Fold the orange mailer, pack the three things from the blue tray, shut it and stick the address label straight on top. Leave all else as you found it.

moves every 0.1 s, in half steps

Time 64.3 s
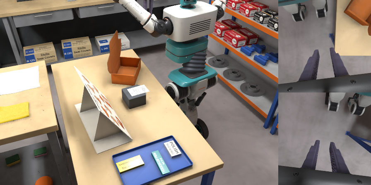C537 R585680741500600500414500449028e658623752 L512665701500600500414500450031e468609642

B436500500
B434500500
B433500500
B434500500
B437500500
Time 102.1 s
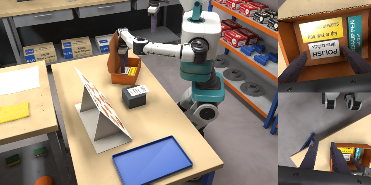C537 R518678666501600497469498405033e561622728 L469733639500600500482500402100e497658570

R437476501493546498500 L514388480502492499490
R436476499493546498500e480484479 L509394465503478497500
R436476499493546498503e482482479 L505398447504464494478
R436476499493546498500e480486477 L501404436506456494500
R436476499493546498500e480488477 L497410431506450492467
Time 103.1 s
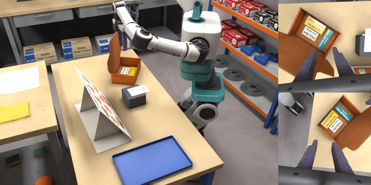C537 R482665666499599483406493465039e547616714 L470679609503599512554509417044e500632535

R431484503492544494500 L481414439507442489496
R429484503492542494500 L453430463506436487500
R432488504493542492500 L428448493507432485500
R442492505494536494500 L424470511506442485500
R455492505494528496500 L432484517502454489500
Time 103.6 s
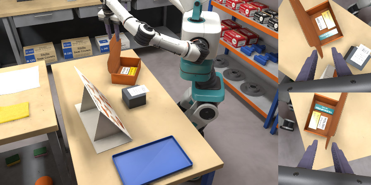C537 R464661667498597476400499505039e535618701 L457662601506597522592503461040e502626538

R461490503497524497500 L438490521503460490500
R467494503497518499500 L449492518502470493500
R483498500 L473498507501486497500
R496498501500502500500
hold
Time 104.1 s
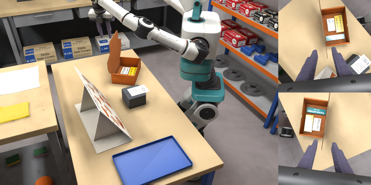C537 R458660668497597474402502518039e530620693 L447660604507596526598498482040e501625552

L498502501
R500504500 L499504503
R500514500e504508499 L499514503e502510506
R500528500e502526495 L500528500e502526506
R500540500e499540498 L500542500e501540502
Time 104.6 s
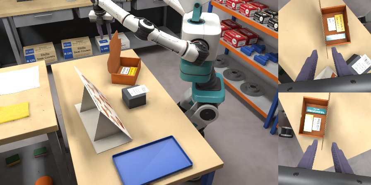C537 R458663668497597474402502518039e531622693 L447663604506597525598498482040e502628552

R500550500e502546506 L500550500e498546494
R500556500e501546510 L500554500e497550491
R500548500e502544506 L500548500e499546496
R500542500e500542500 L500544500e500542500
R500540500e499542498 L500540500e501542502
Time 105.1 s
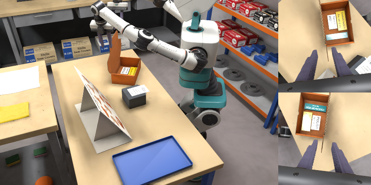C537 R458675668497597474402502518039e531635694 L446676604506597525598498482040e501641551

R500542500e500542500 L500542500e500542500
R500540500e500542500 L500540500e501540502
R500538500e499540498 L500538500e501540504
R500528500e497538491 L502528499e504536511
R500514500e497524491 L502514499e504520511
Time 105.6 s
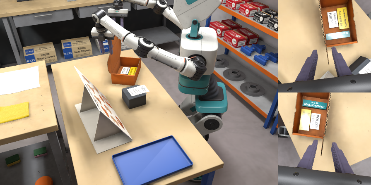C537 R458687668497597474402502518039e531646694 L446687604506597525598498482040e501652552

Re499506498 Le502506506
hold
hold
hold
R492502458490502501497 L507502544510500499492
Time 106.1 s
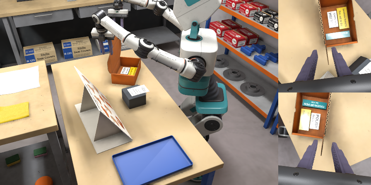C537 R458687668497597474402502518039e531647693 L447687604506597525598498482040e502653552

R483500415480502505500 L513500588520500497476
R481500401479502505500 L517500604522500497500
R481500409479502507500 L515498594521500499473
R489500444488500515497 L511500557514500510500
R500500481500500523500 L506500519509500520500
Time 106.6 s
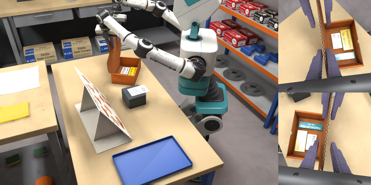C537 R454688647492591460402500519033e530648693 L450687626507591540598501482013e501655556

R506496498503500528497 L506498498507500527500
R509498501503500528500e550478559 L507498496506500530500
R507502502505500532497 L508500497507500532500
R511502501508500542500 L509502497508500542500
R514502497511500549497 L513504495509500550500
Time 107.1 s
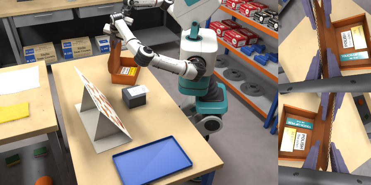C537 R456688646462585465408466518027e544643710 L452687627477586546593534483014e502655533

R516500497511500551500 L516504497509502552500
R516502497509500552497 L514506497511502551500
R514504497509500552500e563472523 L512506498509500552500e524500441
R515506495510498547497e551470508 L514506497509500550500e523494456
R517506494511498543500e531490510 L514506497509502544500e516500467
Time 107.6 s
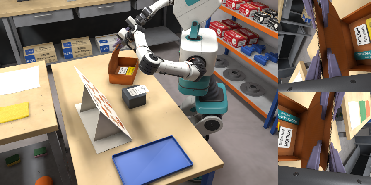C537 R460688645425560472435425513018e561637718 L456688626441560554565575488014e508655516

R516508497509498539497e505528526 L512508498507502540500
R513506495507498538500e483558537 L510508499505500540500
R508504497505500532497e477560531 L508506499505500532500
R502502499503502522500e481544519 L504502501503500522500
R500502500503502516500 L499502498503498516500
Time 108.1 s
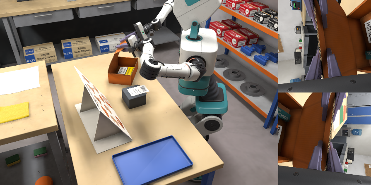C537 R464689644410536474461408507013e560648726 L460689625426536557538592492013e508660512

R501502502503500514500 L499502498503500514500
R501502502502500512500e487530511 L502502499502500512500
R501504502502502512500 L500502500502500512500
R500504500505502513500e484532508 L502504499503500514500
R501504497505500513500e482542508 L503504501503500514500
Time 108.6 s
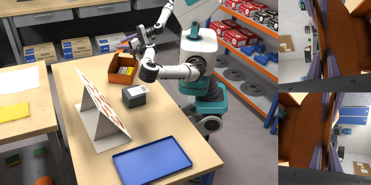C537 R465689644406525475473404505013e556655728 L461689625422524558527596495013e507664511

R502504489503498514500e474578517 L506504504502502512500e484554501
R502502493502498512500e476604521 L504502505502502512500e481586500
R498502501501500508500 L500502500
R498500505
hold
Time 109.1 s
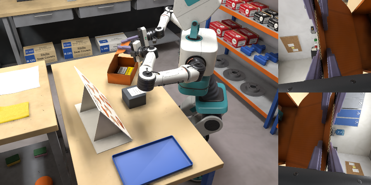C537 R465690642405517474481402503013e552671731 L461690625421518559519598496013e504676511

R500500500500500500500 L500500500
R499500503e499512503 L500500500501500502500e501516502
R499498509501502504500e500530506 L501498497501500504500e497540499
R498500511501504504500e500528506 L501498496e497538499
L499500496501498502500e499516496
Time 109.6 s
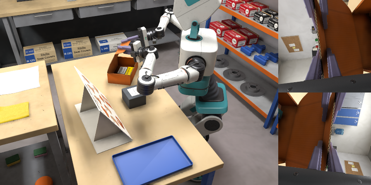C537 R465690644405516475482402503013e552675732 L462690625421517559518598496013e503681511

Le499504503
R499500504500500500505 L499500498500500500505
R498498511497500486500 L494500494497500484500
R495498521494502464500 L487498486493498462500
R493496528491502450510 L484496478489498451510
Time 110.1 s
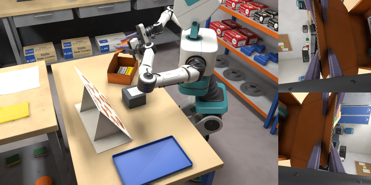C537 R464689647409532476465406506023e555671733 L459689623424533557535593493023e504677510

R493494534492504446500 L481494470486496448500e509458495
R495494540493508443500e498466488 L479496463484494446500e501468510
R493498549498510439506 L476500455480490441506
R494502561503514434500 L470500445473484440500
R496504563504514431504 L472504444470486438504
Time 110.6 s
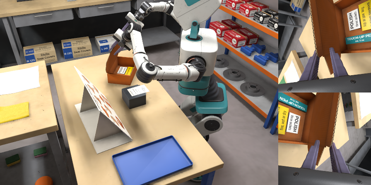C537 R462688661439577482421440514033e553660728 L452688610450577539579559484033e504665515

R497510554504510433500 L477512451471490440500
R497514546504508437503 L481514458475492445503
R498514537503506446500 L484512465477494453500
R500512532503504454500 L486512471479496458500
R500512530503504461500 L489510474483496463500
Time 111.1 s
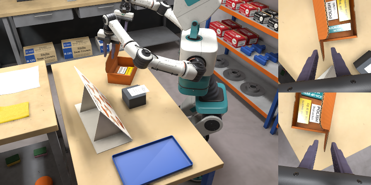C537 R462691672486598486402488518036e537654710 L448692600492598518597511480036e500658536

R500508517502504474500 L492506484490496476500
L496502493
hold
R499498503
hold
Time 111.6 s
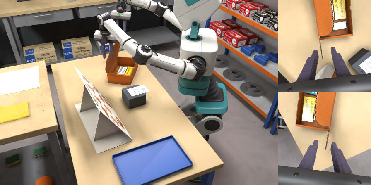C537 R462692673493599487402496519036e533654704 L448692599499599515598504481036e500657544

hold
hold
R498500501
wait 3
R494514502502502512497 L490514501502502512491
R489530504505502521500 L480530505503502522480
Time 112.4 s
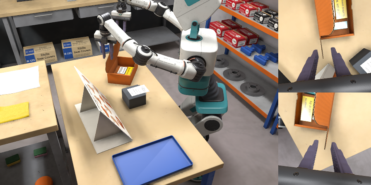C537 R461692673492599487402494519036e534654706 L447692599497599515598505481036e499658541

R491540503503502516500 L484542503503502516500
R492544501 L491544503502502506465
R494532500 L494530502501500502500
R498510501500500500497
R498502501
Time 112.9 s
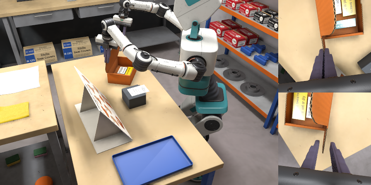C537 R460701674482598490403485520030e536658712 L445699599487598517597516480002e499662535

R498502501500500500497 L496516499
hold
R498500501500500500497
L496516501
R497500499500500500497
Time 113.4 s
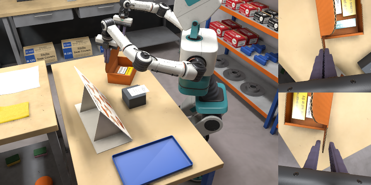C537 R460701674482598490403484520024e536658712 L444699599487598517597516480002e499662536

R497502499
R498502501500500500497
hold
R498502501500500500497
hold
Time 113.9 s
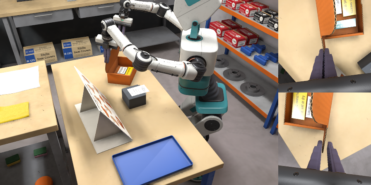C537 R460701674482598490403484520015e536658712 L444699599487598517597516480002e499662536

R497502499499500498497
hold
R498502501500500500497
hold
R496500501500500500497
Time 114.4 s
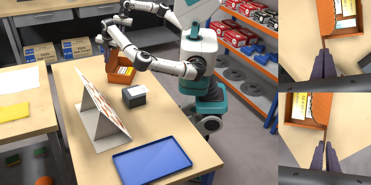C537 R460701674482598490403484520008e536658712 L444699599487598517597516480002e499662536

hold
R499502498497504499500 L498516501499496498500
R505502496494530496500 L504516501502470493500
R512502492491560492500 L513518502504440488500
R516502486489578493500e512484504 L521518505506422487500
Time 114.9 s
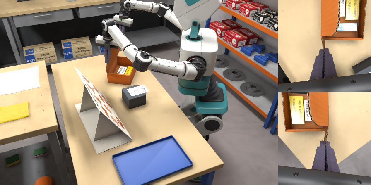C537 R460701674482598490407487536003e537657713 L445699599487598517599514496002e499662535

R517502482489588493500e513480502 L525516511506412487500
R517502475489592493500 L527516516506408487500
R514500472490592495500 L525516523505408490500
R510500467491592499500 L524516528504408492500
R505500466494590500500 L521516531504410492500
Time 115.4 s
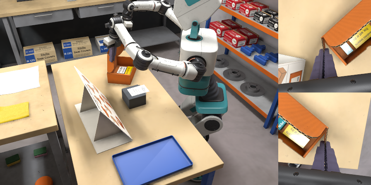C537 R465702666480598498473496596003e538652711 L452700604481598510563504577002e500659535

R502498468494584500500 L517516530504416494500
R499498473494574500500 L512516530505426496500
R502502480496556506500e500480483 L512518523506446500500
R506506487498536513500e513480502 L515522512505466509500
R518512490503518527500 L522530503508482523500
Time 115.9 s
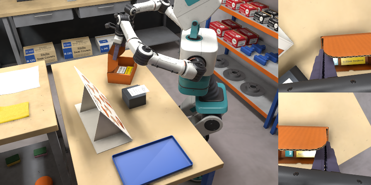C537 R466703660476597507531501595003e537647706 L456701610473596504509499600002e500656540

R530520494507506540500 L530538496508494535500e510502437
R536530494510500547500 L535546490509500544500
R534536495513496550500 L534550488507502546500
R532540495512496549500 L530552488507502544500
R528540497512496547500 L526552489504502541500
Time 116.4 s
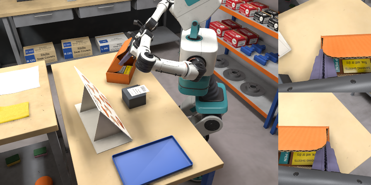C537 R475711658436575516530506595003e547645715 L465710608434574513511493599002e503658525

R523540499512496542500 L522550490503502539500
R516538499513494538500 L516546490500504536500
R510530499512494530500 L509540490497504528500
R508522499510494522500e469516477 L506530492496502520500e489516523
R504512499506496513500 L502520495497500510500e493506517
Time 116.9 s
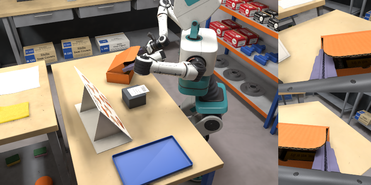C537 R479720658414548519523503597003e539650710 L469719607413546519519496598002e500664528

hold
hold
R500500500497500499516 L499508498499498496516
hold
hold
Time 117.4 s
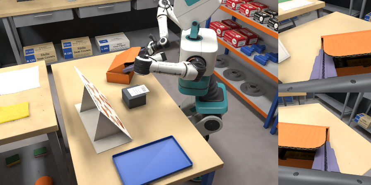C537 R479721658413546519523503597003e538650709 L469720606413545519519497598010e499664529

hold
R502498499 L500496500
R508478499499500490500 L506476498496500489500
R516456499497500478500 L515456495495500479500
R521444495495500474500 L521444495495500474500
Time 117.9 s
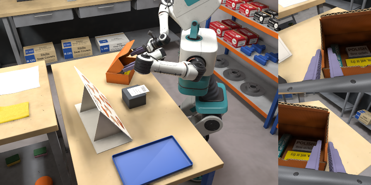C537 R481716658417553518523502597019e544646713 L470716606417553517518497598018e501660526

R520446497493500475500e557464523 L519446494495500474500
R517466518496498482500e555484532 L507464477496500482500
R514488542 L498488456
R512500553 L490500446
R512502553 L488502447e528512440
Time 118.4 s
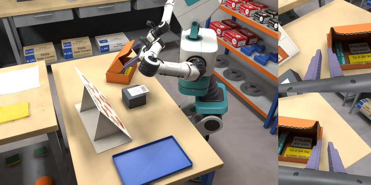C537 R485708663425564516522502597019e558645723 L472708599425564516518498598018e508657514

R508502535500502500500 L492500465
hold
hold
hold
R506484487495472487500e550506523 L463506510510522480510
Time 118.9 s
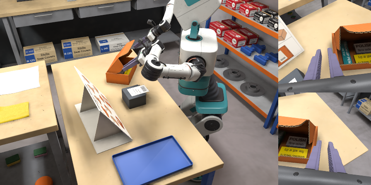C537 R487708669425564516523502597019e562647727 L471708593425564516518498598018e511658509

R514466472493444473504e581524546 L427510521522544461519
R517456464490438470500 L418504520527550457500
R516460467490442472500 L424498520527548461500
R516460471491444474500e501530515 L427496516526546464513
R515466476490450478500e486524507 L437494513523538469500
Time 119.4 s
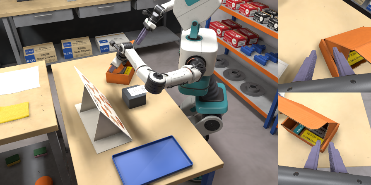C537 R491698661446581476473510596023e574654735 L451709598467577554550465579047e513671499

R514474480494460481500e481510500 L451496512519532476500
R513478483495466485500 L460498512516528480500
R513478483495468485503 L460498507514526480500
R512478485495466485504 L461498509512524481525
R514472474495456479500 L472502535512522481500
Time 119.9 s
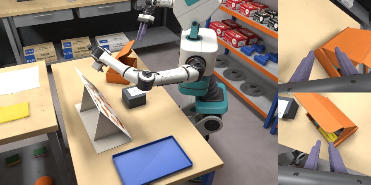C537 R495691656471585456444522580023e568655734 L440708601502571570558442557068e502677516

R518466460493444473500 L483506567511520483500
R514470442490436470500 L495514590509516489526
R506482418490436470500e387486412 L512518604
R495492400490440472503e381492389 L523520610500500500531
R491496395493442473500 L528518611
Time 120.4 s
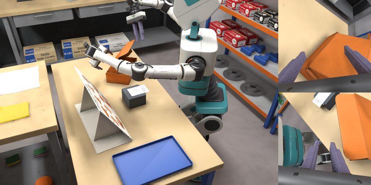C537 R497684638524582448420547537030e540652713 L441712626517565574559433546119e495679541

R485504419493454479500 L529522590500498500497
R472516463496478489500 L535528541
R472520497499496498500 L530524502
R483512506 L514510493
R494504502 L503502497
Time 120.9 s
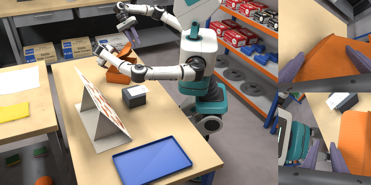C537 R492687628543577452419556517030e526656694 L448717637516565574558433546116e495682539

hold
R500500500
hold
hold
R500518500 L502502499501502502497
R502536499 L504504501
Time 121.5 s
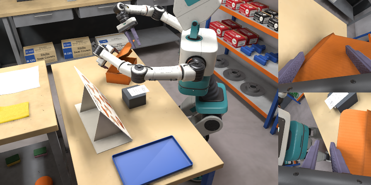C537 R492690628542577452419556518029e527656695 L448718637516565574559433545116e495683539

R504542499501500504500 L503504501503502501500
R504544501503500508500
R498548501503500509500
R492550503505500513500
R487550505508498516500e509498514
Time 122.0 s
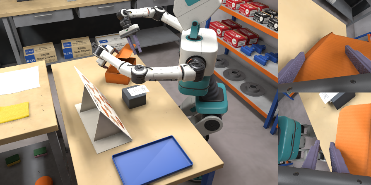C537 R493701628536582455414548519028e528660701 L448718637516564575559433545114e495683539

R481550506512498521500
R475546508517496526500
R472544510521496531500
R470544510524496538500 L506506500501504502500
R470544510525498542500 L509510501
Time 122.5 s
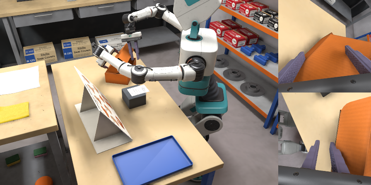C537 R488714630512595472404519521029e530656703 L448717637516563576559432544113e495684538

R470552506525500542500 L509510501503506503500
R472558503523500543500 L510512503504508505500
R482558502514500535500 L508512504506506504500
R490550501507500525500e508492506 L508510504508506506497
R485532505503500514500 L510510505511510509500
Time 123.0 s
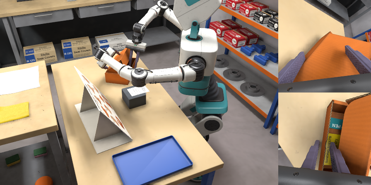C537 R483728630481597486404485522029e533652703 L450719638517559579566434536113e495687536

R479512505503500508497 L511510509517512511500
R482502504501500510500 L513516508518514515495
R494496500503500516500 L516518509519516519495
R503496501504500518500 L515520507514518523500
R504496499504500518497 L515522506507516525496
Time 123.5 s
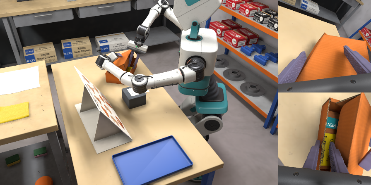C537 R481729631471595489406474521026e535650704 L452721640519549585577439518106e496695533

R502494499505500521500 L512522504501516527500
R504488499506500523497 L511524502496516527500
R514476497504500518500 L511524502493514523500
R520466495501500510497 L510522503494512519500
R514474497
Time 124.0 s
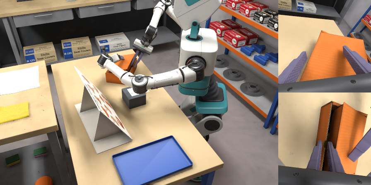C537 R485725630456589492412458520015e538644704 L455724641519552583590456508102e496696533

L502516499496504506497
L501516497495502504497
R496496501
hold
hold
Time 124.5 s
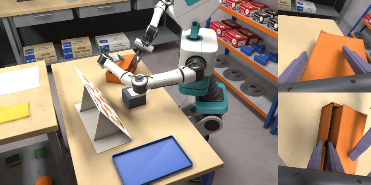C537 R485724630456589492411458520015e539644704 L455724641519552583590456507099e496696533

hold
hold
R516486497500500500500 L503524501494508515500
R537474490e516478499 L505530502493512522496
R541464484499494503500e523474500 L505534502492510520500
R540466474496488506503 L501526502494506513500
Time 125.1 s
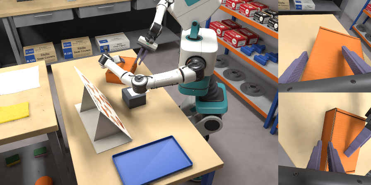C537 R492718627455589489411457518016e542640704 L456728641518557580594466503095e496696534

R534474459490480514500 L500520500
R528486446486472520506 L497510499495502504510
R524492441484468522500 L497484499497500503500
R522494442485468524503 L497454492499500503504
R524492441485468524500 L494420470501508510500e496452489
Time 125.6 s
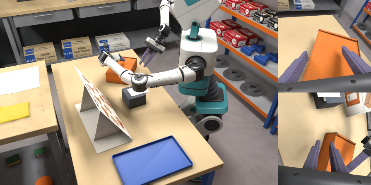C537 R500715612444576465419441501025e544641707 L455722640518558579595468501101e496694534

R524492441484468522504 L487412445498522520488
R523496443484468522500 L486428439497540535500
R521500444483468523503e476542510 L488450447497556547461
R517504445483466525500 L490462453497564554500
R513508445485466524503 L491468456497564554483
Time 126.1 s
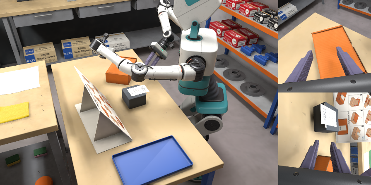C537 R505714596445556438436424488035e538650709 L452705625527568568591506458057e495680539

R509512446484468522500 L490474459497564554500
R506516449484468522504 L488476460497564552484
R503520454484470522500e477614519 L489478462495558548500
R501522460486474522500e486638520 L490480465497552546500
R499522460486474520503e503662520 L488480466497552546484
